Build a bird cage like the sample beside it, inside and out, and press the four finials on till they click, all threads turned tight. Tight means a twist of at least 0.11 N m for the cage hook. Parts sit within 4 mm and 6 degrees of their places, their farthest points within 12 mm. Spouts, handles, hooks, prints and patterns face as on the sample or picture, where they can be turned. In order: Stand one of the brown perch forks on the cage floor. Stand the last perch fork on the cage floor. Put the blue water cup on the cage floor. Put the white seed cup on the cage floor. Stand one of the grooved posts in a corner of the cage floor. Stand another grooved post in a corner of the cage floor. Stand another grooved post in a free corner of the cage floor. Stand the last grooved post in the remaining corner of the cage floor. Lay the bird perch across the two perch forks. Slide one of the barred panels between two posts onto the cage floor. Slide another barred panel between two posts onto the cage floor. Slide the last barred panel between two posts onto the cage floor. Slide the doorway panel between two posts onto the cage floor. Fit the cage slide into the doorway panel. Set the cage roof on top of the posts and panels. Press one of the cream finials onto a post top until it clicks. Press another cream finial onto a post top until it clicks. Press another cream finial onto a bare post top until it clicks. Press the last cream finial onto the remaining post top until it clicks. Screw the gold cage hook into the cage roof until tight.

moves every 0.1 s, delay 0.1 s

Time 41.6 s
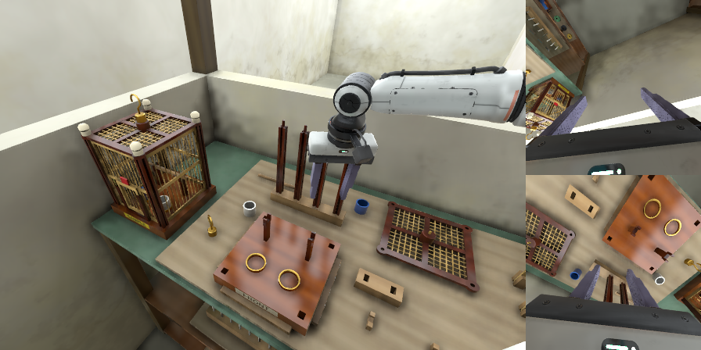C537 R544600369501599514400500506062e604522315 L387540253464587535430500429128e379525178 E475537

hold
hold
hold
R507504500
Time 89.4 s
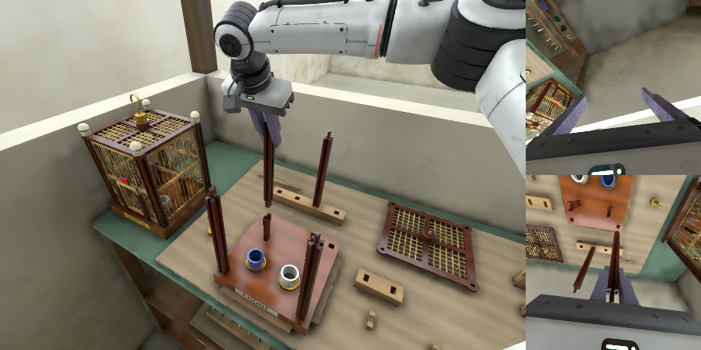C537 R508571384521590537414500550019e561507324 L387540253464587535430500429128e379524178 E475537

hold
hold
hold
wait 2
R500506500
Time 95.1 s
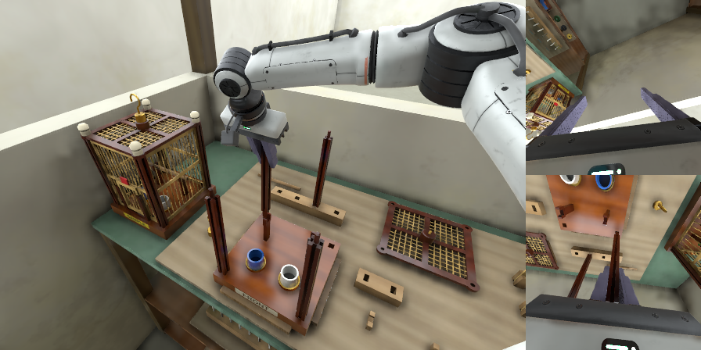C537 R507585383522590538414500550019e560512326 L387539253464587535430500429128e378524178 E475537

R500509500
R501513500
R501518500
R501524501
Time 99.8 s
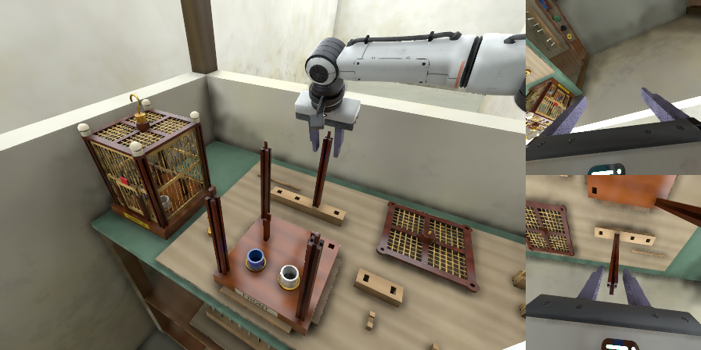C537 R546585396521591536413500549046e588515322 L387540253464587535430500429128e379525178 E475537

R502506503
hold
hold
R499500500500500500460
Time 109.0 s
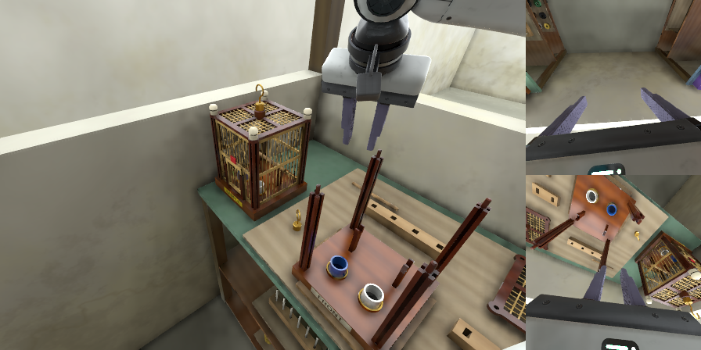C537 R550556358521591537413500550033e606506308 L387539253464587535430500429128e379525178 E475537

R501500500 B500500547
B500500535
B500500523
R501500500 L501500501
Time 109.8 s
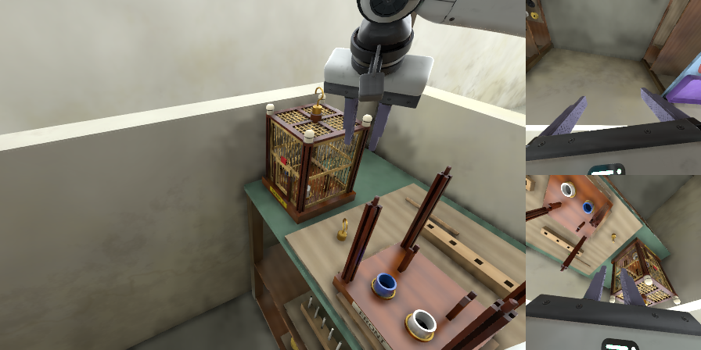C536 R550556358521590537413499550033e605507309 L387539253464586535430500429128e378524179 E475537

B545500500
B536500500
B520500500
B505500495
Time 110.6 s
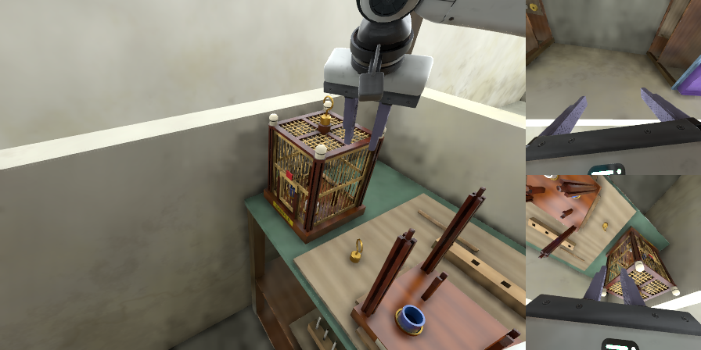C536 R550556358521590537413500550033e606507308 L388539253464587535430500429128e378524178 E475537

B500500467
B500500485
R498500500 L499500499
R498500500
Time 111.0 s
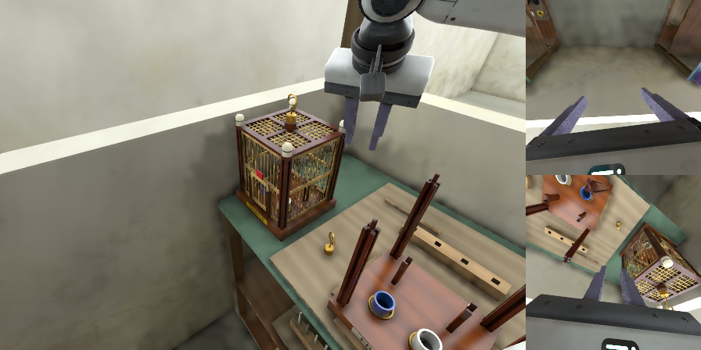C537 R551556358521591537413500550033e606507308 L387539253464587535430500429128e378524178 E475537

hold
L501500500
hold
hold
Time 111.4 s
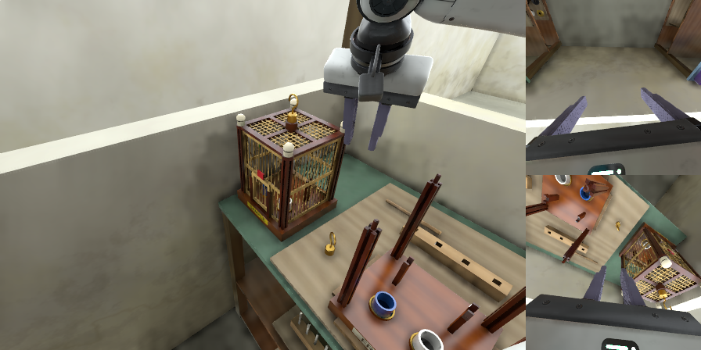C537 R550556357521591537413500550033e606507308 L387539253464587535430500429128e378524178 E475537

hold
R504505503499498500500
R509510507499495500500
R516517512498492500500
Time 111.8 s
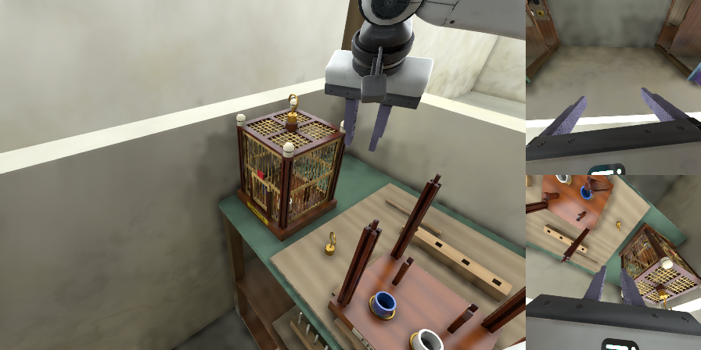C537 R552558359520591536412500548033e607507308 L387539253464587535430500429128e379524178 E475537

R521522517498490500500
R526527521497487500500
R529531523496484500500
R532533525496484500500
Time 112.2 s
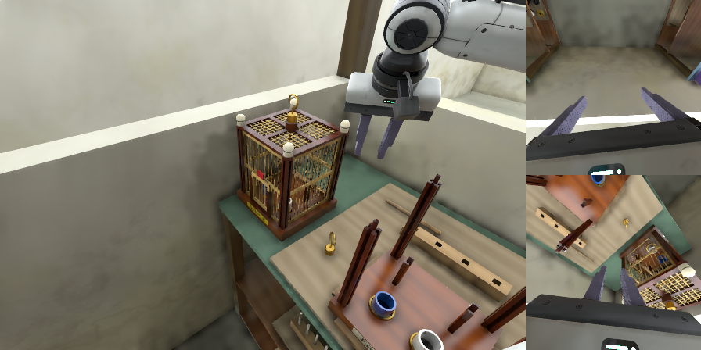C537 R561568366514593535405502531033e614517305 L387539253464587535430500429128e379524178 E475537

R533534525496484499500
R533534524497483499500
R533534524497483500500
R534533523497483500500
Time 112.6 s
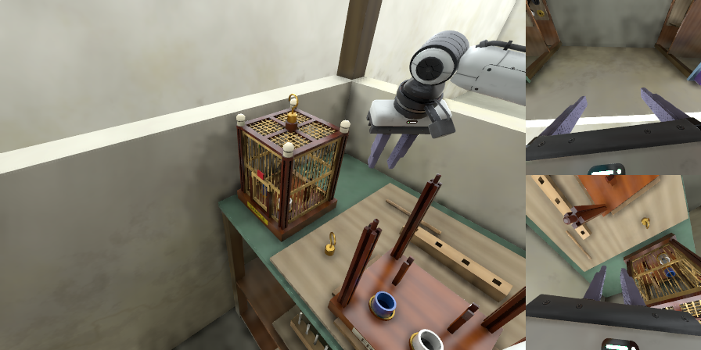C537 R574582376507594532401504509033e621527300 L387539253464587535430500429128e379524178 E475537

R535533522496483500500
R536534519496483499500
R536534516497483499500
R537535513497483500500
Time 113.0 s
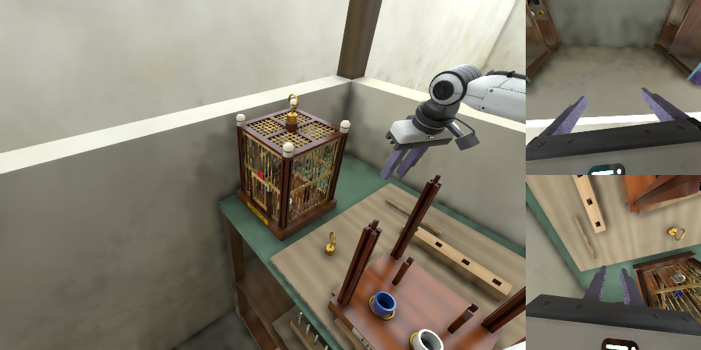C537 R592599387498597526402503480033e622531300 L387539253464587535430500429128e379524178 E475537

R538535509497483500500
R538534505497483499500
R536532502497484499500
R531528500497487499500
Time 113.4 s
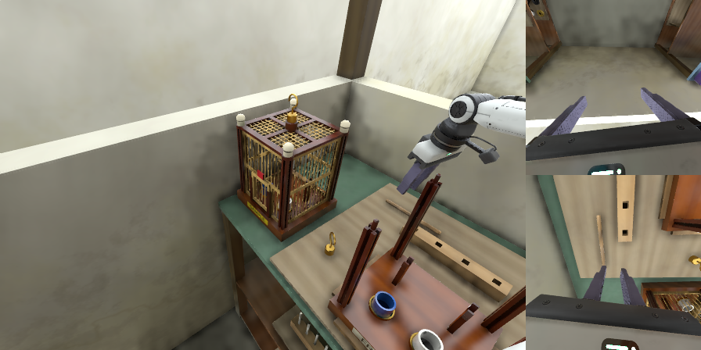C537 R609615390492598519410501456033e620533303 L387539253464587535430500429128e378524178 E475537

R525523500498490499500
R518516500499493500500
R512510500500495500500
R506504500
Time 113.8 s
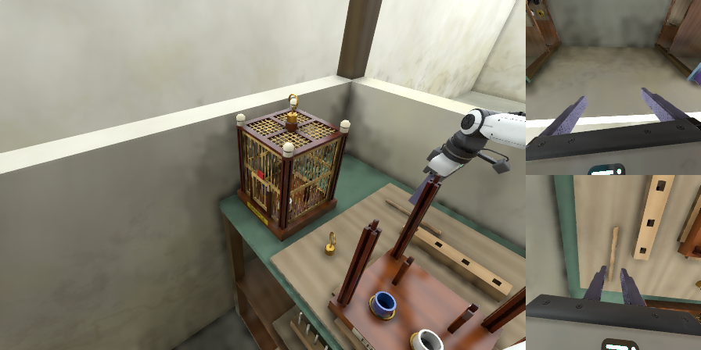C537 R619624390489598515417500444033e615537308 L387539253464587535430500429128e379524178 E475537

hold
R500500501500500499500
hold
hold
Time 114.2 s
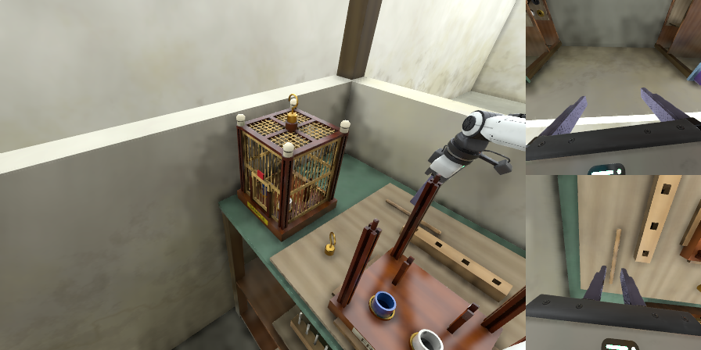C537 R620625390490598515418500442033e614538309 L387539253464587535430500429128e379524178 E475537

hold
R500506499
R500514499499500500500
R500521499
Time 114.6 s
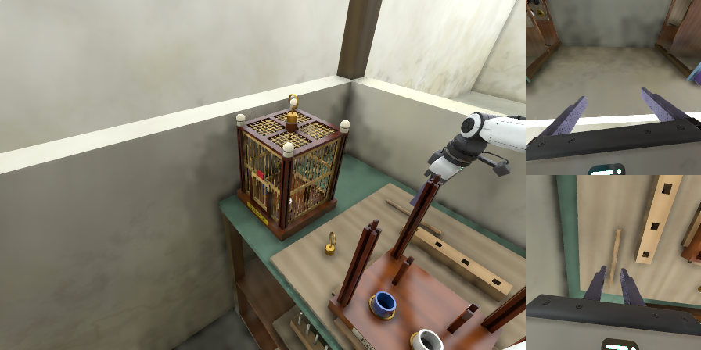C537 R620627390490598514418500442033e614538309 L387539253464587535430500429128e379524178 E475537

R501524499
R501522499
R500518500
R500513501
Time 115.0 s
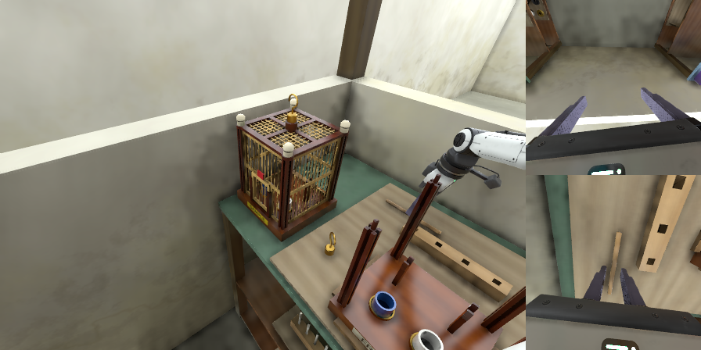C537 R620636389490599514418500442033e611543312 L387539253464587535430500429128e378524178 E475537

R500509500500499501500
R500505499
R500502500500500500500
hold
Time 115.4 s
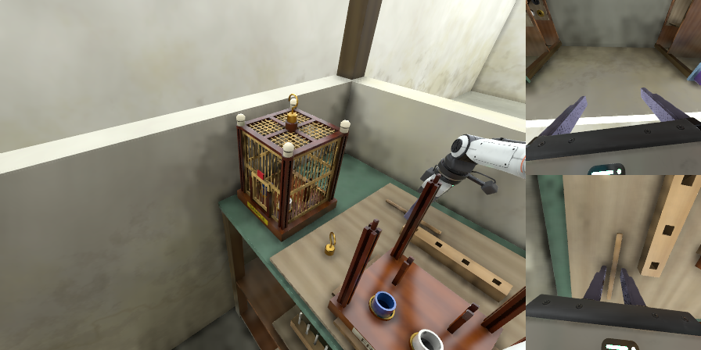C537 R620640389489598513419499442033e609546313 L387539253464587535430500429128e378524178 E475537

R500499500500500500466
hold
hold
hold
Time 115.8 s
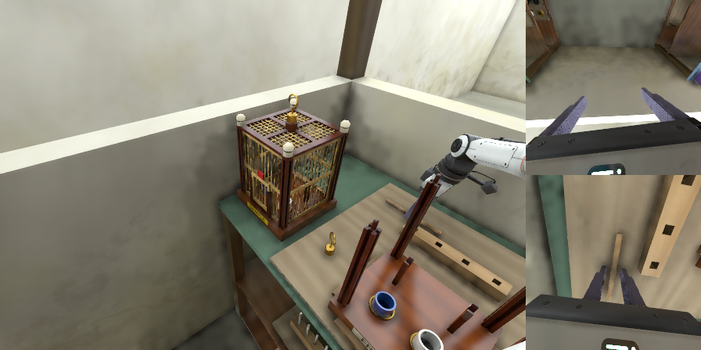C537 R620640390489599514419499442033e609546313 L387539253464587535430500429128e378524178 E475537

hold
hold
hold
hold
R499491500
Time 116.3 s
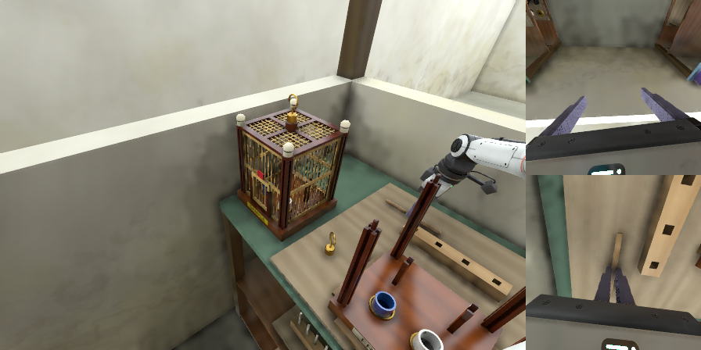C537 R620640390489599514419499442010e609546313 L387539253464587535430500429128e378524178 E475537

R497481499
R490473497500498500500
R480468495500495500500
R469467491500492500500e516480484
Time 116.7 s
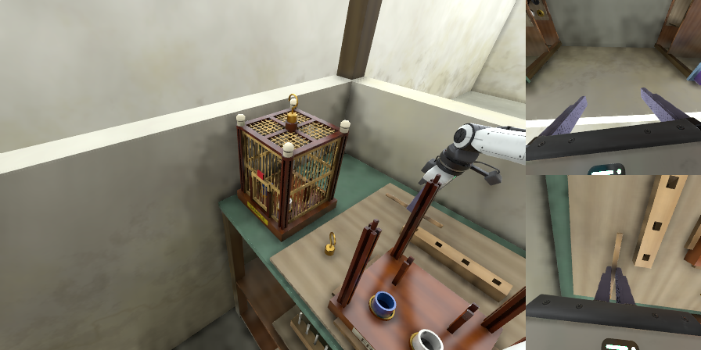C537 R618632389489598514419500441010e613541310 L387539253464587535430500429128e378524178 E475537

R462469489500490500500
R457473487500489500500
R455476486500488500500
R454477485500488501500
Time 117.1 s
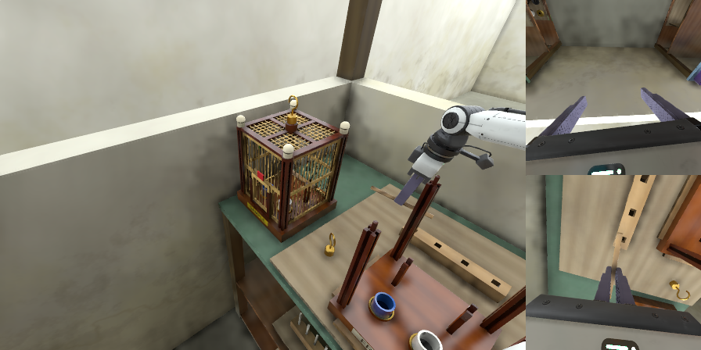C537 R600618384488598513430501428010e620536303 L387540253464587535430500429128e379525178 E475537

R454479483500489501500
R454480481500489500500
R455482480500489500500
R455483478500489501500
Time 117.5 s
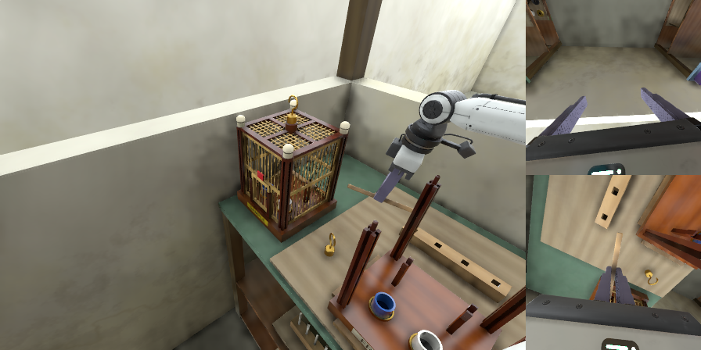C537 R579608376487598512444502417010e621534301 L387540253464587535430500429128e378525178 E475537

R455484477500489501500e497492502
R455485476500489500500
R455485475500489500500
R456486475500489500500
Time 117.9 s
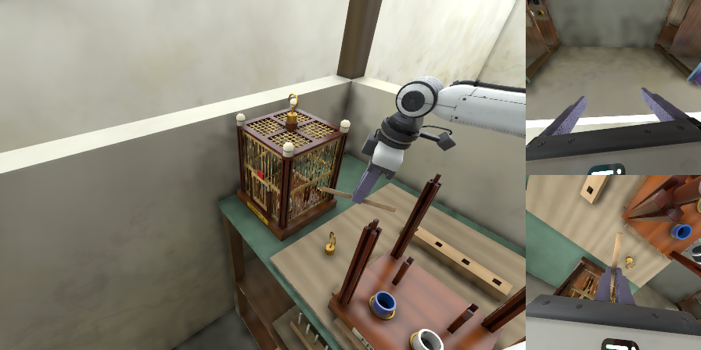C537 R559600365485598510459503409010e620531302 L388539253464587535430500429128e379524178 E475537

R456486476500489501500
R455486476500489501500
R454486477500489500500
R453486479500488500500e477484518
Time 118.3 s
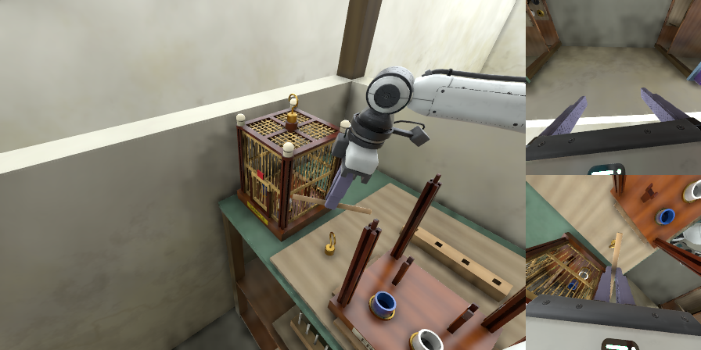C537 R539594354483598508475504403010e615527307 L387539253464587535430500429128e378524178 E475537

R453486480500489500500e474482518
R453485481500491501500e471485518
R454486482500493501500e468485517
R458488485500496501500e469485514
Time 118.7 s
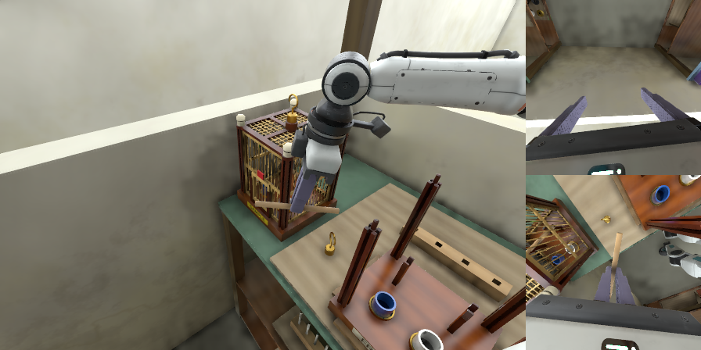C537 R518588345482598506490504401010e603520316 L387539253464587535430500429128e378524178 E475537

R463489487
R473493490
R483497494
R492499498
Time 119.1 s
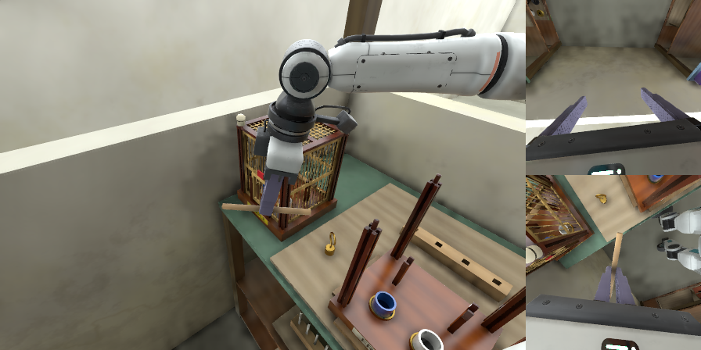C537 R504584340482598506492504400010e590515321 L387539253464587535430500429128e379524178 E475537

hold
R500500500
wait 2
B500500496
B500500489
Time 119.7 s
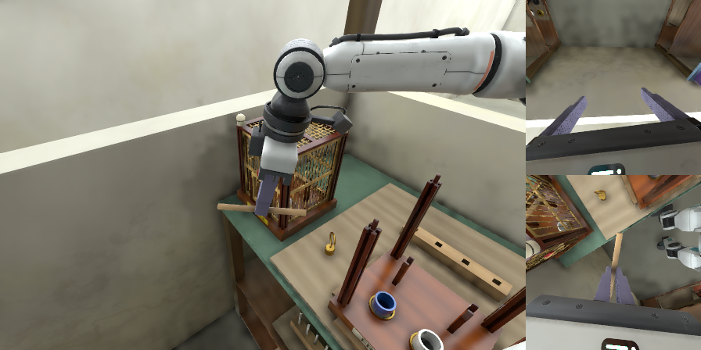C537 R503584340482598505492504400010e589514321 L387539253464587535430500429128e379524178 E475537

B500500481
B500500474
B500500466
R501500500 L500500501 B500500459
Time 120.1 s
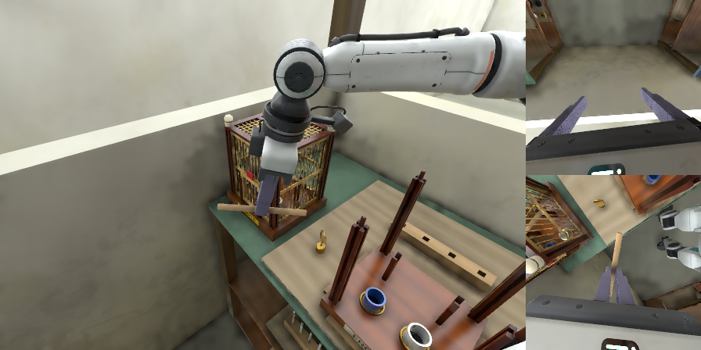C537 R503584340482598506492504400010e589514321 L387539253464587535430500429128e379524178 E475537

B500500453
L501500501 B500500447
B500500441
B500500436
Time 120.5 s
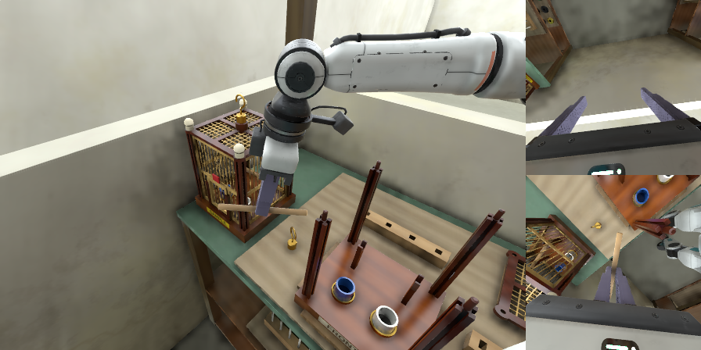C537 R503584340481598506492504400010e589515321 L388539254464587535430500429128e379524178 E475537

B500500432
R501500500 B500500428
B500500425
B500500422
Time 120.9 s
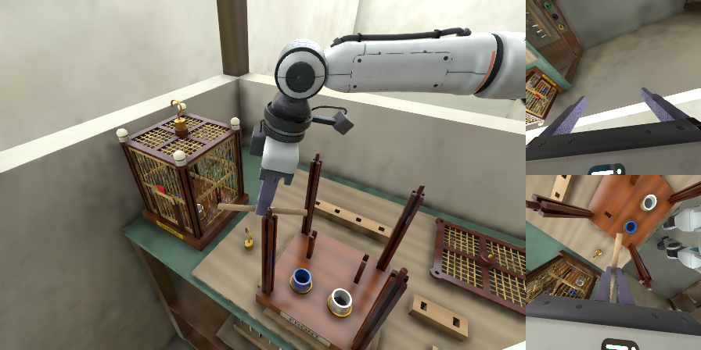C537 R503584340481598506492504400010e589515321 L388539254464587535430500429128e379524178 E475537

B500500421
R500500500500500499500 B500500420
B500500419
B500500420
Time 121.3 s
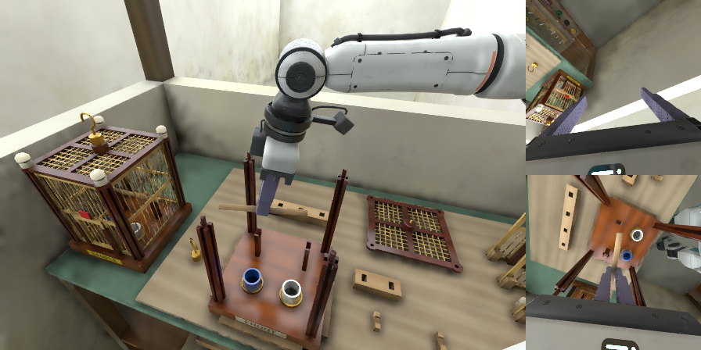C537 R503584340482598506492504400010e589514321 L388539254464587535430500429128e378524178 E475537

B500500421
B500500423
B500500426
B500500430
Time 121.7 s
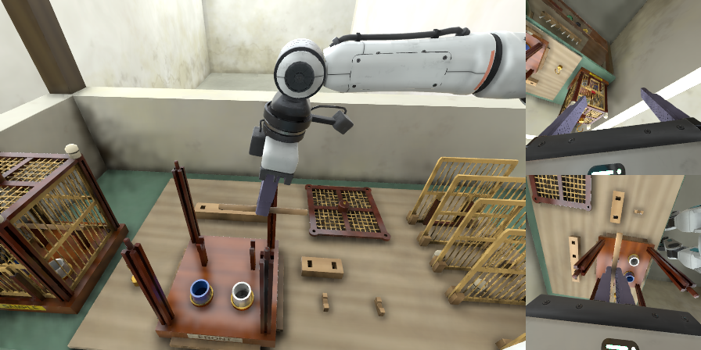C537 R503584340482598506492504400010e589514321 L388539254464587535430500429128e378524178 E475537

B500500433
B500500438
B500500443
B500500449
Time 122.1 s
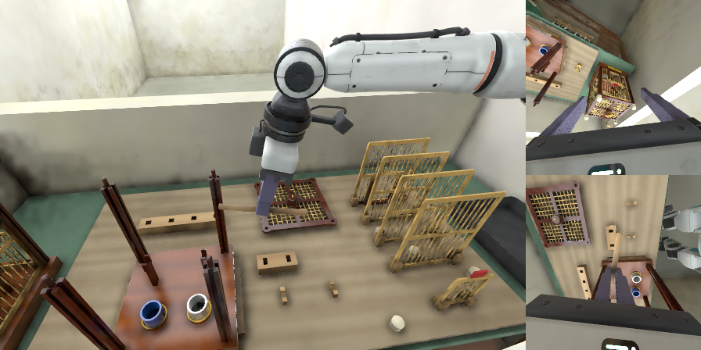C537 R503584340482598506492504400010e589514321 L388539254464587535430500429128e378524178 E475537

R499500500 B500500456
B500500463
B500500469
B500500476
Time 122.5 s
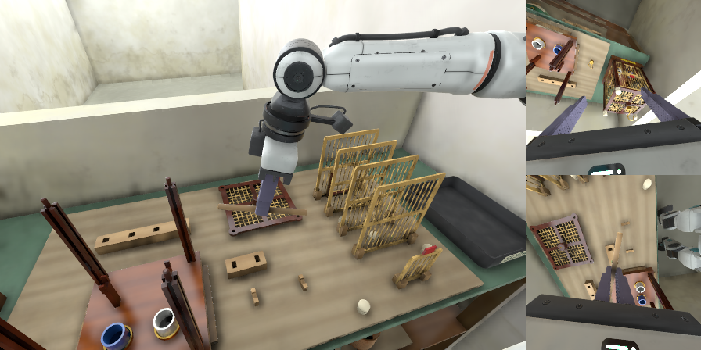C537 R503584340482598506492504400010e589514321 L388539254464587535430500429128e378524178 E475537

L500500499 B500500484
R499500499 L499500498 B500500492
L499500499
hold
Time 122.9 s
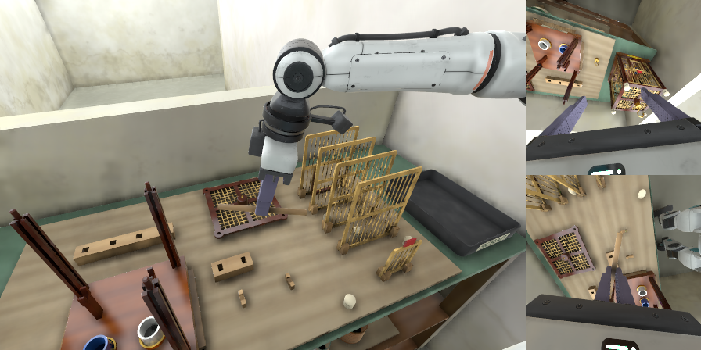C537 R503584340482598505492504400010e588514321 L387539253464587535430500429128e378524178 E475537

hold
hold
R492501497
R482502494500499500500
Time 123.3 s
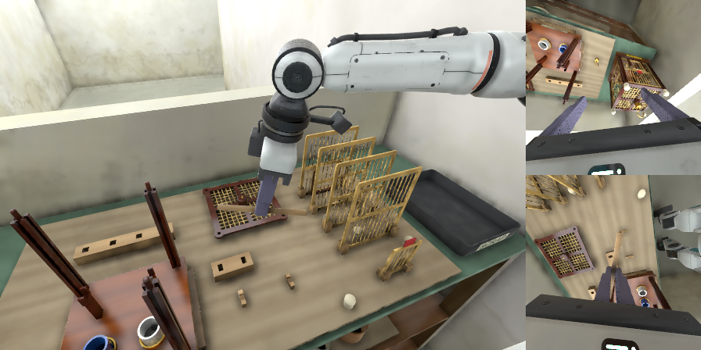C537 R503584339482598506492504400010e588514322 L387539253464587535430500429128e378524178 E475537

R471504491500496500500
R463505489501494500500
R457505487501493500500e460494507
R453505485501492501500
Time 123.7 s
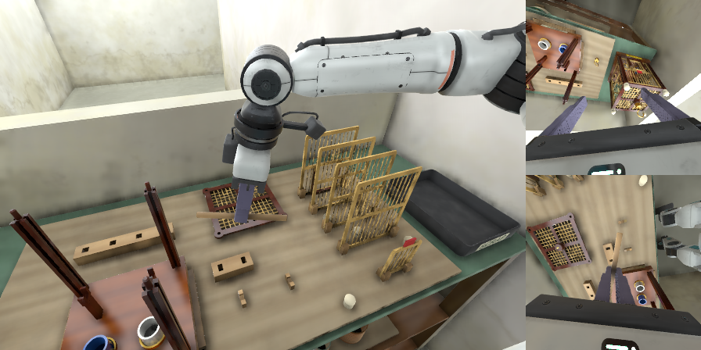C537 R491585336483598505497505400010e577514325 L387539253464587535430500429128e378524178 E475537

R451504484501491501500
R451504484500491500500
R451505484500492500500e453503498
R451506485501492501500e452502494
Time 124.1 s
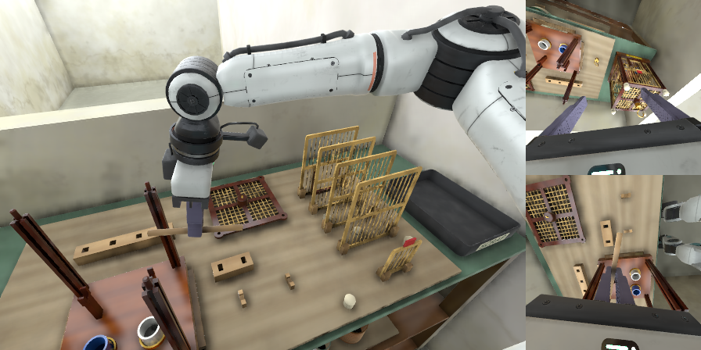C537 R472587330482598503509505401010e556513326 L387539253464587535430500429128e378524178 E475537

R451508485501491501500
R452511484501491501500
R455517485501491501500
R459522487501492501500e462517487
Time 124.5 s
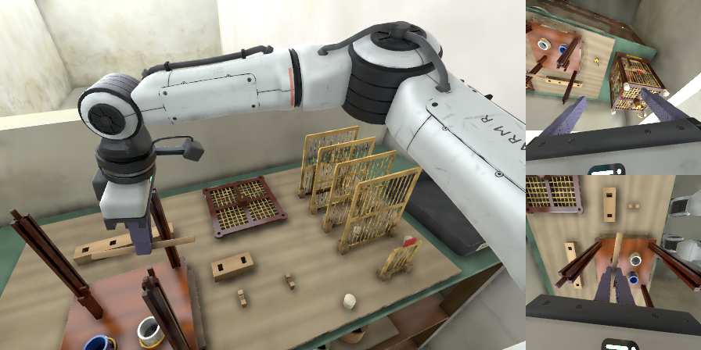C537 R447591321482598501524506403010e534517323 L387539253464587535430500429128e378524178 E475537

R470527491501493501500e471517489
R481529495501495501500e481517493
R491525498501497501500
R497517500
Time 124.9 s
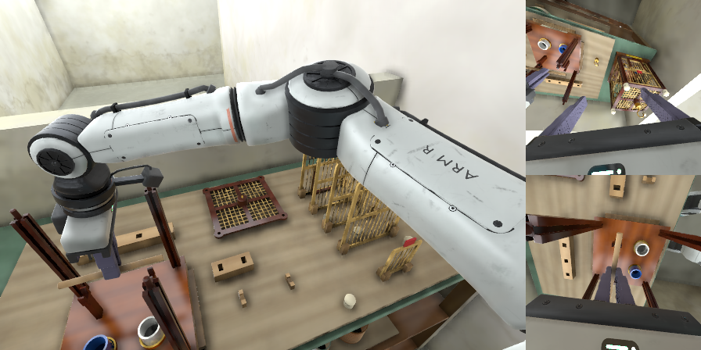C537 R434603317482598500534506406010e520525318 L387539253464587535430500429128e379524178 E475537

R500509500
hold
hold
hold
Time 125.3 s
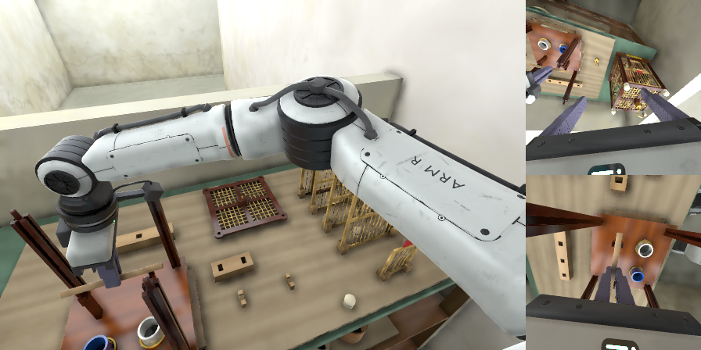C537 R433608317481598501535507407010e519527318 L387540253464587535430500429128e378524178 E475537

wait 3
R500504501
R500509501
R500511500499499500500
R500511500
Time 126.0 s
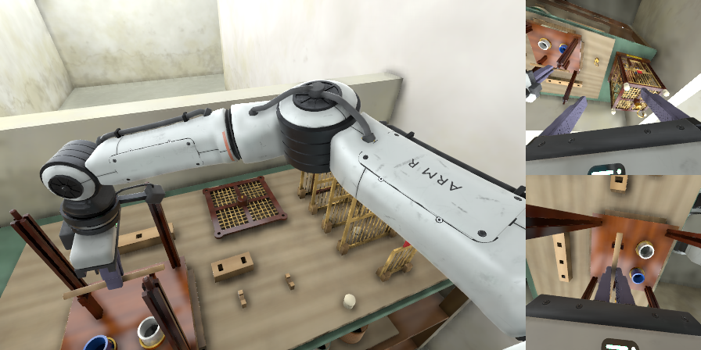C537 R433610317481598500535507407010e519529318 L387540253464587535430500429128e378524178 E475537

R500509500500500500500
R500508500
hold
hold
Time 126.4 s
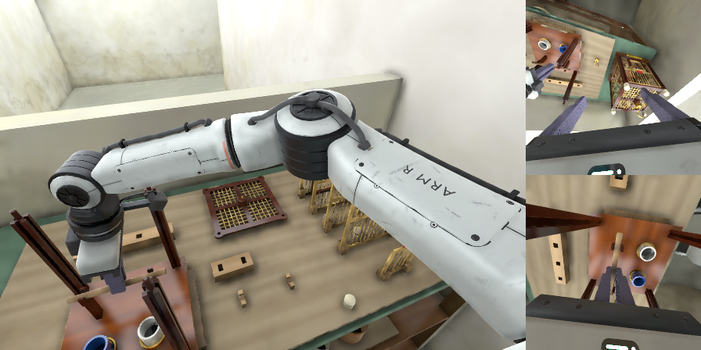C537 R433613317481598500536507407010e519531318 L387539253464587535430500429128e378524178 E475537

hold
R500502500500500500515
hold
hold
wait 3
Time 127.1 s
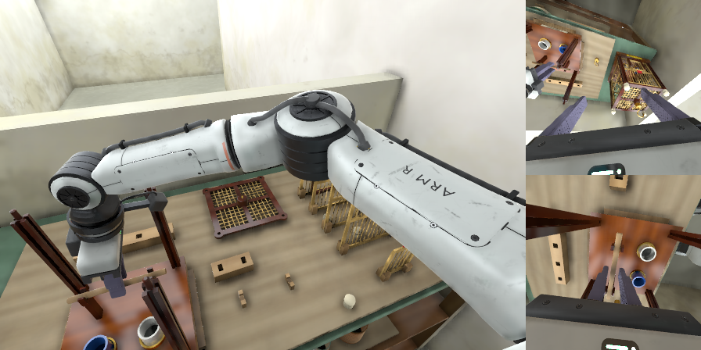C537 R433614317481598500536507407025e519531318 L387540253464587535430500429128e378524178 E475537

hold
hold
R500491500500501500500
R501483500500502500500
R502477501501507500500e504484500
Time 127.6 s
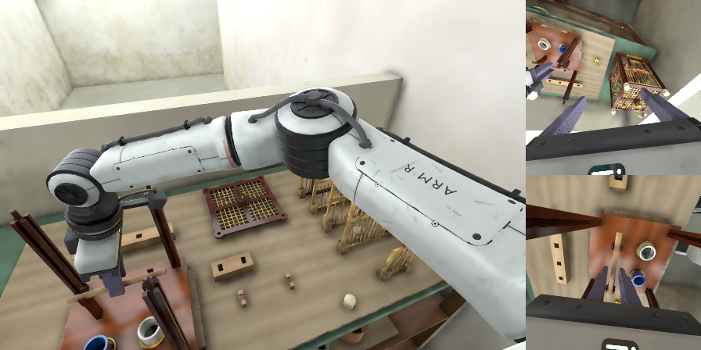C537 R433611317481598500535507406025e519531318 L387540253464587535430500429128e379524178 E475537

R503474502501512501500e505479500
R507471503501515501500e509477501
R511469504501516501500e512475501
R515469504501517501500
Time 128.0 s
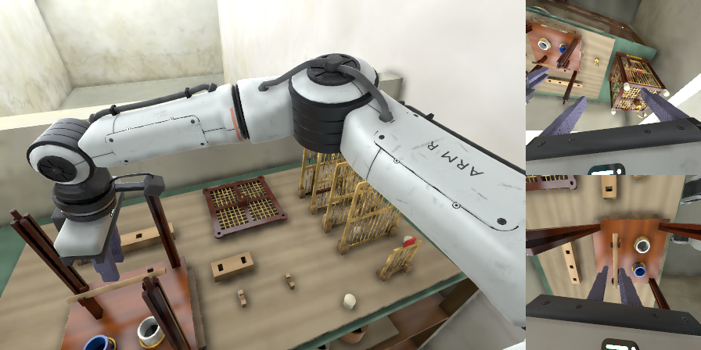C537 R435599318480598506516509402025e522522318 L387539253464587535430500429128e379524178 E475537

R517470505501518501500
R519471506501518501500
R522473506502517501500
R524474506502517501500
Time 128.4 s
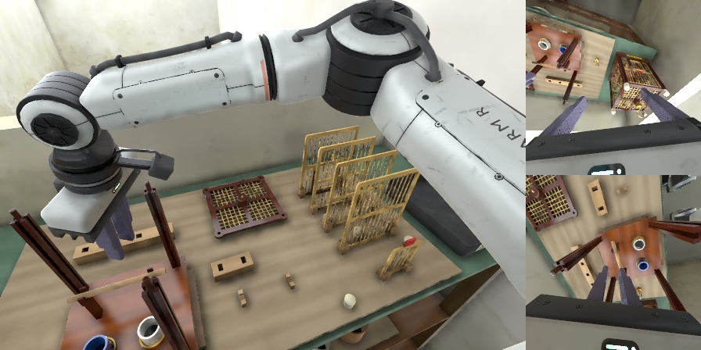C537 R443586320481597513489511401025e529511319 L387539253464587535430500429128e379524178 E475537

R524475507501518500500e519477497
R525476507501518500500
R527477507501517501500
R528479507501517501500
